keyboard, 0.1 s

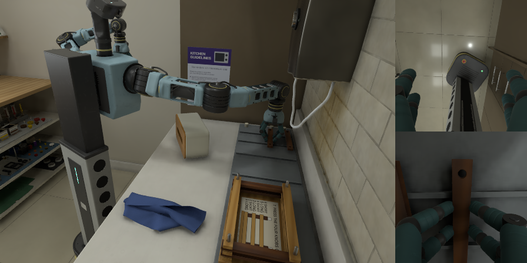R 334 533 1025, 0 100 0, -97 0 22, 16, tips 18 -15 130, 19 16 131, -19 16 131, -19 -17 130. L -414 341 1482, 0 100 0, 98 0 -17, 112, tips 19 66 131, 19 -66 131, -19 -66 131, -19 66 131. Base. Camera 563, 1 45 90, 100 -2 0

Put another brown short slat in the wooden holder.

R> x15 thumb 0 2 -1 index 0 -3 -2 middle 0 -3 -2 ring 0 1 -1
